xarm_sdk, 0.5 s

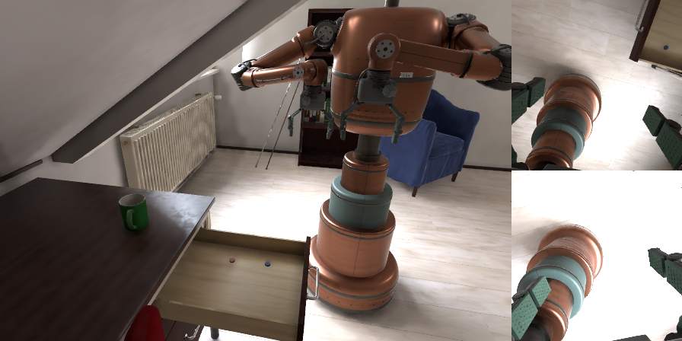R 226 -274 341, -2 0 -100, 0 -100 0, 138. L 503 -89 433, 0 0 -100, 0 -100 0, 138. Camera 1453 -246 742, -89 -18 -42, -20 98 1
right.set_servo_cartesian([225.6, -273.7, 340.9, -180.0, 0.9, 0.0])
right.set_gripper_position(850)
left.set_servo_cartesian([502.9, -89.1, 432.6, 180.0, 0.0, -0.1])
left.set_gripper_position(850)

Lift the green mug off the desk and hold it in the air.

right.set_servo_cartesian([225.5, -273.9, 280.7, -179.9, 1.9, 0.0])
left.set_servo_cartesian([503.2, -88.6, 376.3, 180.1, 0.0, 0.0])
